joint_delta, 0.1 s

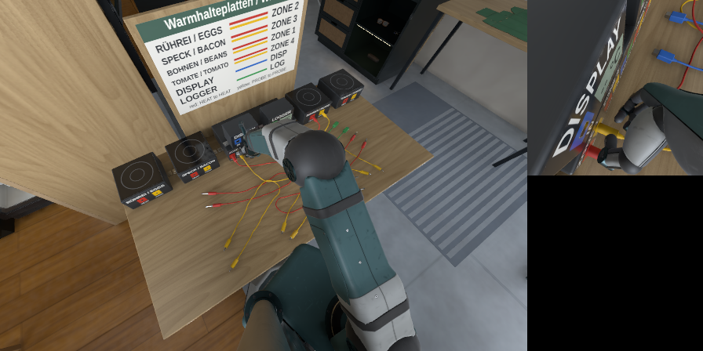R joints -67 54 86 20 102, 291 617 840, -39 60 -70, 74 -25 -62, 12, tips 17 27 106, 17 66 108, 6 43 74. Torso joints 646. Base. Head 42 62. Camera -12 217 1579, 35 31 -88, 67 -75 0

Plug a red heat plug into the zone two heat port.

R509459541502495499t499501501i500501500m500500500 B500500500 E499500
